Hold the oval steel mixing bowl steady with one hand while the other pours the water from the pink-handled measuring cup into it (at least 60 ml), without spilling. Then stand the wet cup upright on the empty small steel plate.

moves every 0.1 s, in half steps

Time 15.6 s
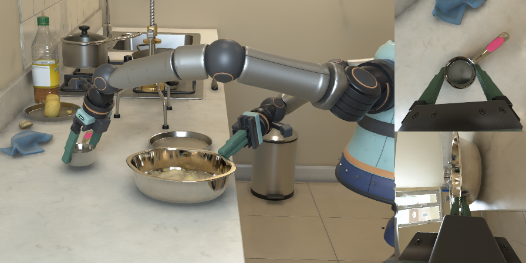C518 R512629592443523421519597514004e597603687 L426639613462588529560500580070e512569567

hold
hold
hold
hold
hold
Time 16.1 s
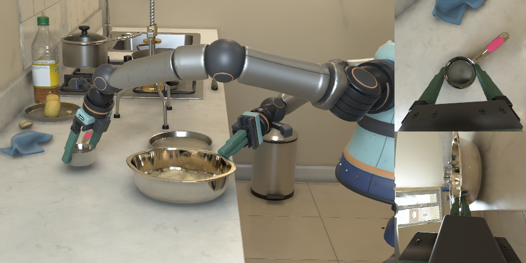C518 R512629592443523421519597514004e597603687 L426639613462588529560500580070e512569567

hold
hold
hold
hold
hold
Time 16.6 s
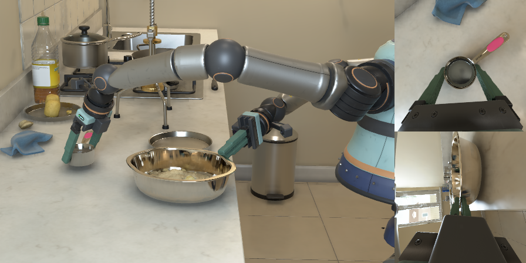C518 R512629592443523421519597514004e597603687 L426639613462588529560500580070e512569567

hold
hold
hold
L500494500
L500486502
